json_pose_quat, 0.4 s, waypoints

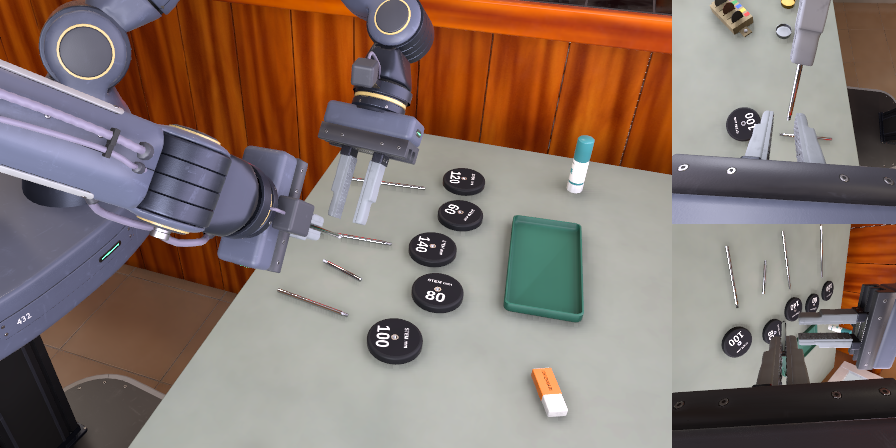R 457 109 189, 7 73 -68, -8 69 72, 4. L 468 181 166, 3 -65 -76, -100 -3 -1, 22. Camera 765 -372 628, -39 69 -61, 88 48 -2
{"right": {"position": [0.457, 0.109, 0.189], "rotation": [0.047, -0.024, 0.917, 0.395], "gripper": 0.004}, "left": {"position": [0.468, 0.181, 0.166], "rotation": [0.239, 0.672, -0.654, 0.253], "gripper": 0.022}}

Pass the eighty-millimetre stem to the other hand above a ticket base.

{"right": {"position": [0.457, 0.080, 0.206], "rotation": [0.078, -0.146, 0.933, 0.320], "gripper": 0.000}, "left": {"position": [0.482, 0.202, 0.152], "rotation": [0.198, 0.760, -0.538, 0.306]}}
